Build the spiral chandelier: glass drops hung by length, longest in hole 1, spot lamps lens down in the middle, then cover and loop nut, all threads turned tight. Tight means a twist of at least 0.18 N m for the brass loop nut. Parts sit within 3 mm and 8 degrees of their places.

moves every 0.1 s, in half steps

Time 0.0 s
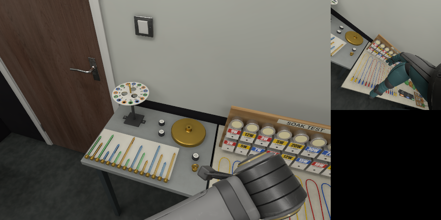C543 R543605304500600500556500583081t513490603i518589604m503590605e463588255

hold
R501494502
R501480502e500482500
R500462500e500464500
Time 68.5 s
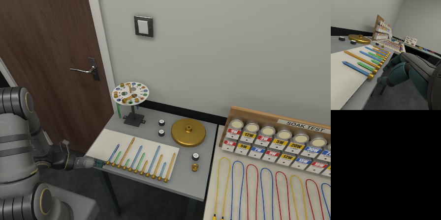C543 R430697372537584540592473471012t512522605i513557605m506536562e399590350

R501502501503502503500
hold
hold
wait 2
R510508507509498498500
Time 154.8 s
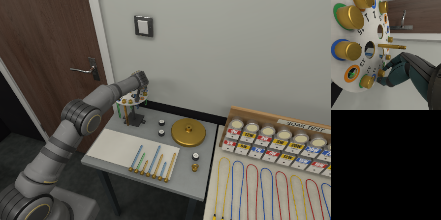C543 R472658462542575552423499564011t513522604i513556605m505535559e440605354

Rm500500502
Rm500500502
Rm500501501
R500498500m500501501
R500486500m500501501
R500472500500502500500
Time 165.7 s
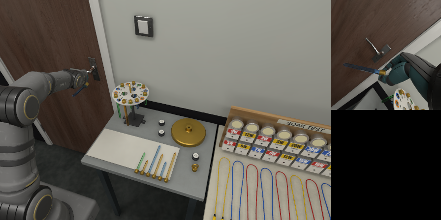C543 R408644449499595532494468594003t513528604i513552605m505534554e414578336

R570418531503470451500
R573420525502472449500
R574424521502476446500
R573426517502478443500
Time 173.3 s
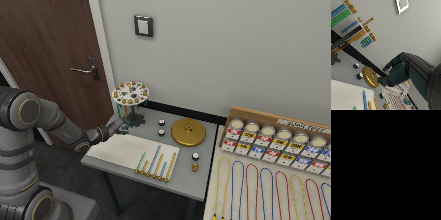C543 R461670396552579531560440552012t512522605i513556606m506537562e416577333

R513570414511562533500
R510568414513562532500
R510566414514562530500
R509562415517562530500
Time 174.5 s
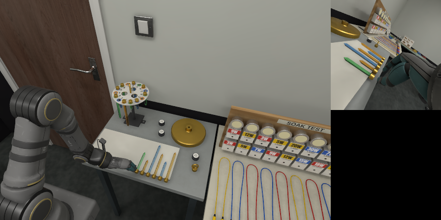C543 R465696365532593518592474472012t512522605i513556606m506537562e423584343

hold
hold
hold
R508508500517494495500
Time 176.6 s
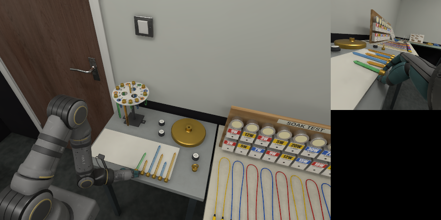C543 R467707369538574556592474472007t514526604i513555605m506537562e429604358

Rt499504499i500497499
Rt500515495i502485495m500500498
Rt501524489i504477490m500500497
Rt501516494i503484494
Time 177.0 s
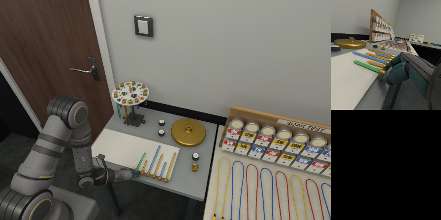C543 R467707369538574556592474472004t513528604i513553604m506537561e429604358

Rt501510497i501489497m500500497
hold
Rm500500497
hold
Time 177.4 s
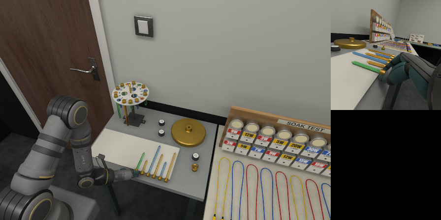C543 R467707369538574556592474472004t513528604i513553605m506537557e429604358

hold
Ri502489496m499497497
hold
hold
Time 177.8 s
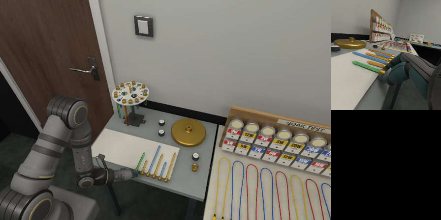C543 R467707369538574556592474472003t513528604i513553605m505535554e429604358

hold
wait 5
R500494500
R500486500
R500474500
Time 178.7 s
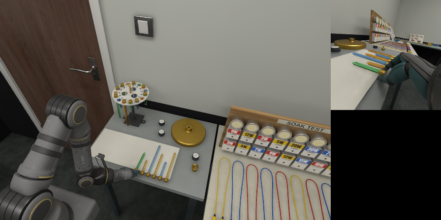C543 R467706368538574556592474472003t513528604i513553604m505534553e429603358

R503466503499500499500
R510456510490500493500
R518450522482500484500
R528442536477496478500
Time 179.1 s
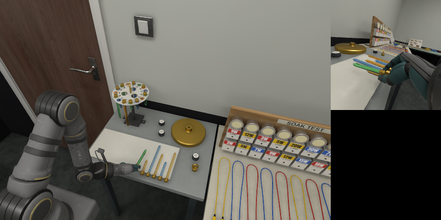C543 R469698371542575551591467474003t513528604i513553604m505534553e427596354

R539436548475490476500
R553426563473480476500
R561418575471474475500
R566412580471468475500
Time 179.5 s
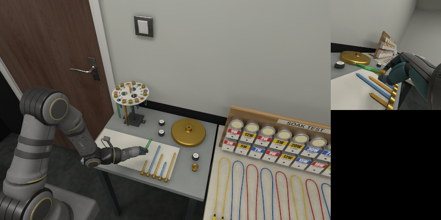C543 R479685382548576543586450492003t513528604i513553604m505534553e424588347

R566410580471466475500
R563408580471464475500
R559408582471462475500
R553410581473460473500
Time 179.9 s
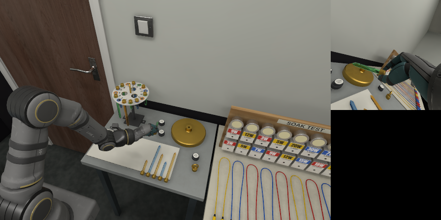C543 R489671395550576540578440517003t513528604i513553604m505534553e423582340

R548410581473458473500
R541410582471458472500
R535410582471458472500
R525412583473456471500
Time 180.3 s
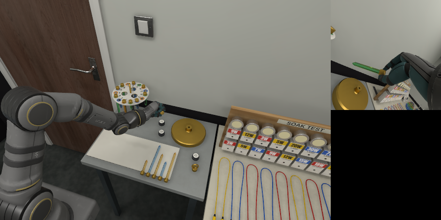C543 R497652411553575540556434550003t513528604i513553604m505534553e423580336

R519414583473456471500
R507416584471456469500
R498418586473458468500
R485422587472458466500
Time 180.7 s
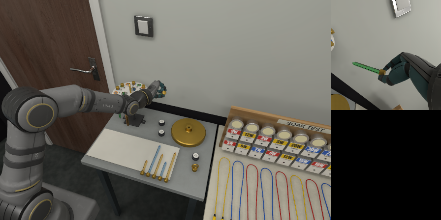C543 R498637427556571542527436572003t513528604i513553604m505534553e424579335

R475428588472458466500
R461434590470460465500
R450440590470462465500
R436448592470466465500
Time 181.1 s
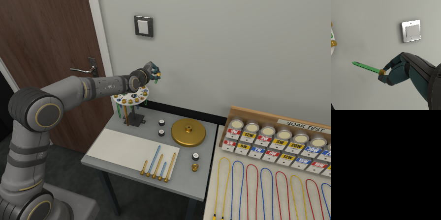C543 R491625443561567543494449586003t513528604i513553604m505534553e426581336

R424458592469468466500
R414472593464472467500
R409488590462478467500
R408512583456488473500
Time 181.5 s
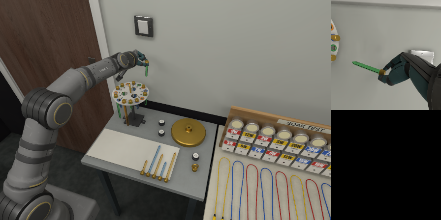C543 R478621457567563540474470592003t513528604i513553604m505534553e429585342

R411532574454496477500
R436542551460504486500
R464538528471506492500
R487524509485506498500
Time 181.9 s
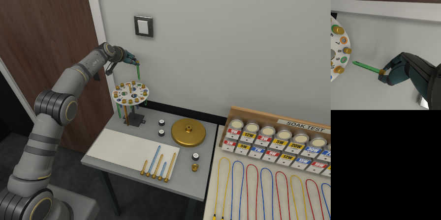C543 R466628467574564522472498596003t513528604i513553604m505534553e425596354

R497512503
R500504500497502500500
hold
R501500499
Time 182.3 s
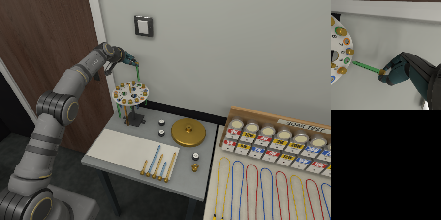C543 R465629467574564520473500596003t513528604i513553604m505534553e425599356

hold
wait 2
R503504497499500501500
R504510496497500503500
R504518496
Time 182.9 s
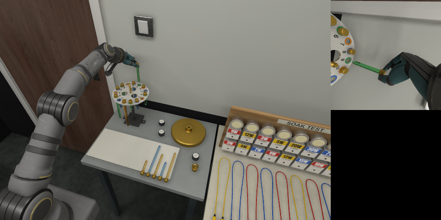C543 R466630467573565520474501596003t513528604i513553604m505534553e425599356

R501524499
R500532500
R500538500
R501550499
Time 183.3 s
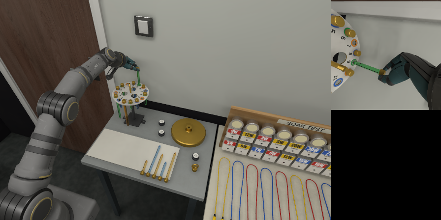C543 R466636467573565519473501596003t513528604i513553604m505534553e425599356

R501560499
R501572499
R500576500
R500574500
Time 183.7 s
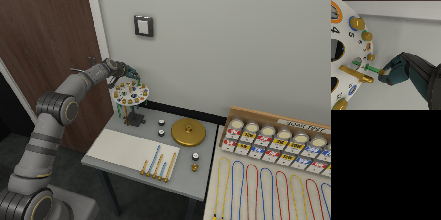C543 R466649467573565519473501596003t513528604i513553604m505534553e423601358

R501564499
R501548499
R501532499
R500518500
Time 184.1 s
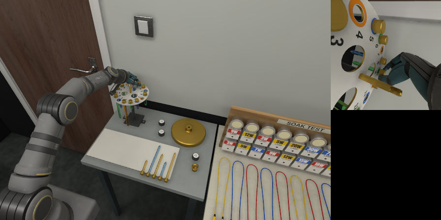C543 R466658467573565519473501596003t513528604i513553604m505534553e422603360

R501508499
hold
hold
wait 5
Rt501505499i501495499
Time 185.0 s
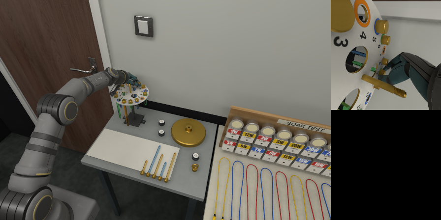C543 R466658467573565519473501596003t513528604i513553604m505534553e421604360

Rt499500500i500499500
Rt500499500i500501500
Rt500499500i500502500
hold
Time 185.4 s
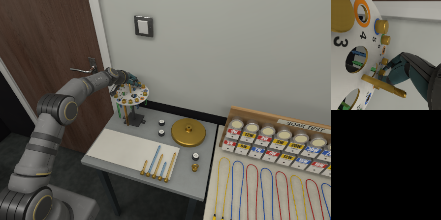C543 R466658467573565519473501596006t513526604i513554605m505534553e421604360

hold
hold
hold
R500486500
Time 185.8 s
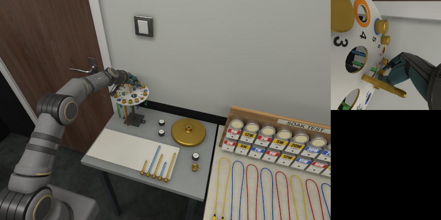C543 R466658467573565519473501596006t513526604i513556605m505534553e421604360

R500472503501500501500
R501458510513494505500
R505450514525490512500t500497500i500499500m500500502
R512446510536484518500m500501506
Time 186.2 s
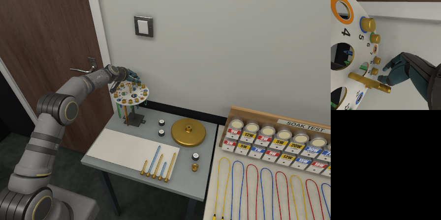C543 R466652469571566526471494595007t513525604i513555605m505534554e423601359

R523446498543486523500i499500500
R539452472547490530500t500498500m500502505
R553462445551500537500i500501500
R565480418548512543500m501501502
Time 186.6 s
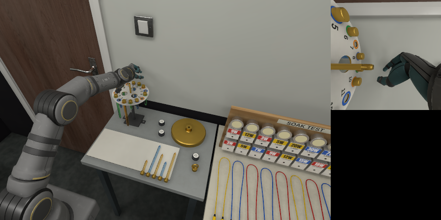C543 R471644466557567548469463588011t513523604i513556605m505535560e426594352

R568500402541524544500
R565520394532534544500m500501502
R558534392527540544500
R547546391520544542500
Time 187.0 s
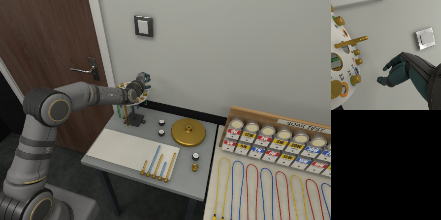C543 R481645451548568555493441580011t513522604i513556605m505536561e426587346

R540552393515546540500
R530558394513546540500
R521564393511548539500
R513566393508550539500
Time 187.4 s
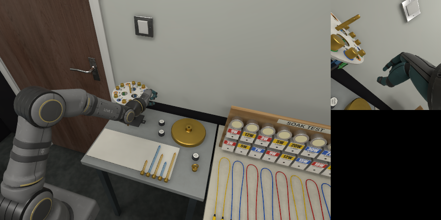C543 R488656428544576548535436568011t513522604i513556605m505536562e424584342

R506570394507550537500
R496570395506550536500
R490570395504552537500
R481568395504552534500
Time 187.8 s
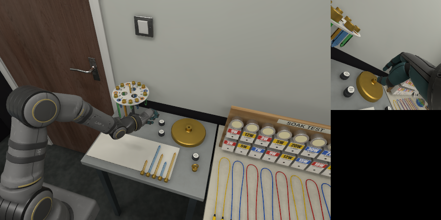C543 R488668409540583539568445549011t513522604i513556605m505536562e422582340

R476568394503552533500
R469566395503554530500
R466564395503554530500
R459560396503556527500
